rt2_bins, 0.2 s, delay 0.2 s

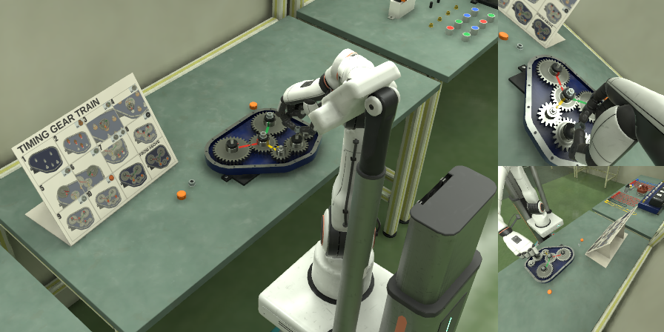R 442 -280 90, 0 -1 -100, 99 16 0, 4, tips 25 48 155, 26 83 156, 9 64 90, -14 60 80, -31 60 72. Base. Camera -487 934 1322, 51 -54 -67, -73 -68 0

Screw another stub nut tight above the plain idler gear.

0 128 128 128 129 127 128 255 128 128 128 128 128 128 128 128 128 128 128 128 128 128 128 128 128 128
